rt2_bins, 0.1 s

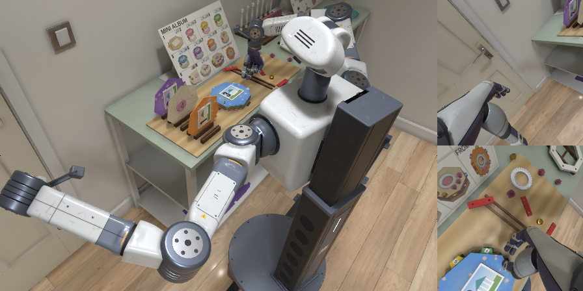R 571 -215 74, -16 57 -81, 21 -78 -59, 16, tips 15 31 124, 24 62 125, 6 62 125, -10 40 66, -22 39 60. L 229 703 223, 0 0 -100, -100 0 0, 96, tips 15 12 123, 21 -106 124, 4 -106 125, -13 -107 122, -28 -104 102. Base. Camera -374 631 925, 55 -41 -72, -58 -81 1

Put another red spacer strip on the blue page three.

0 128 127 131 121 126 128 211 128 128 128 128 128 128 128 128 128 128 128 128 128 128 128 128 128 128 128 128 128 0 128 128 128 128 128 128 128 128 128 128 128 128 128 128 128 128 128 128
